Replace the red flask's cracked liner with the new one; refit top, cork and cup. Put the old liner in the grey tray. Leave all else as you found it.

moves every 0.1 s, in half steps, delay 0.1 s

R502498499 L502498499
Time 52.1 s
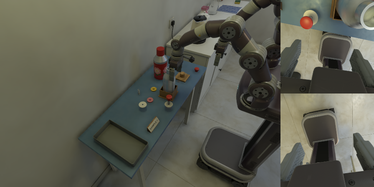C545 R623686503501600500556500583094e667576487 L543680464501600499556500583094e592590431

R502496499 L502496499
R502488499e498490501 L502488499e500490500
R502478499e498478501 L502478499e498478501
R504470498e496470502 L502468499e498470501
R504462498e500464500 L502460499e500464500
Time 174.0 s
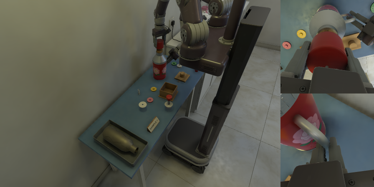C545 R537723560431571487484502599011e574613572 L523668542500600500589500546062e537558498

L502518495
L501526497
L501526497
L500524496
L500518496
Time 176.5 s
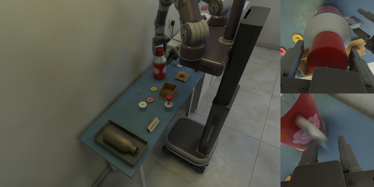C545 R537723560431571488484502599040e575613572 L523684541500600500589500546084e535570503

R525474502 L501460497
R535462504 L503444496
R551450505 L503426492
R558442506 L506418480
R560440505 L512420459
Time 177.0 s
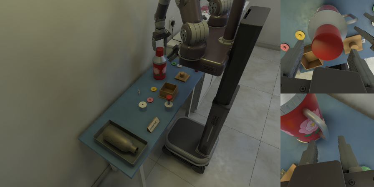C545 R546714561430571489484500599040e583604576 L523671541500600501589500546084e537560499

R553448504 L517430441
R539460504 L520448429
R522476501 L519468432
R509490500 L515484447
L510494464
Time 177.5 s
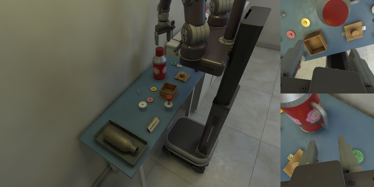C545 R558702563430571489484500599040e596593580 L528655527500600501589500546084e541544485

R499498498502500499500
R499498498 L502498495
hold
hold
hold
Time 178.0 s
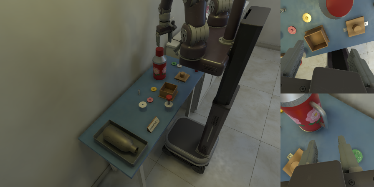C545 R558702563430571489484500599040e596592580 L529654523500600500589500546084e542542482

hold
L500498496
hold
hold
hold
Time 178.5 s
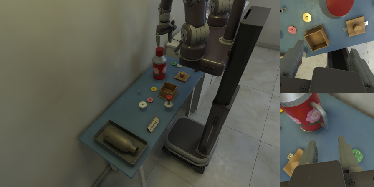C545 R558702563430571489484500599040e596592580 L529654522500600500589500546084e541542482

hold
hold
hold
hold
hold
